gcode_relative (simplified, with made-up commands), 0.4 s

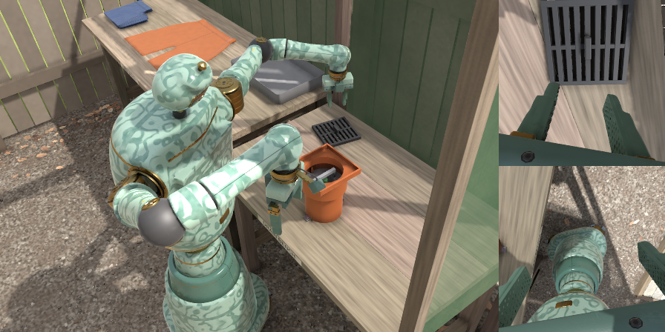R 442 -131 436, 0 0 -100, 0 -100 0, 110. L 289 682 176, 0 -1 -100, 86 50 0, 46. Base. Camera 766 -787 1250, -40 63 -67, 89 45 -10

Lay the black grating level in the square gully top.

T2 G91 G1 X-8.7 Y21.0 Z-83.2 A0.1 B0.0 C11.5 S46.5
